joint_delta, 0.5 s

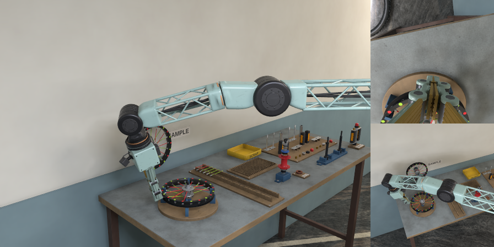R joints -7 85 20 -13 88 -21, 1073 54 77, -19 -25 -95, 51 -85 12, 0. Torso joints 260. Base. Camera 802 1319 733, 12 -95 -28, -99 -12 0

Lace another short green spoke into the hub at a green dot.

R502472568499460507500 B500500500
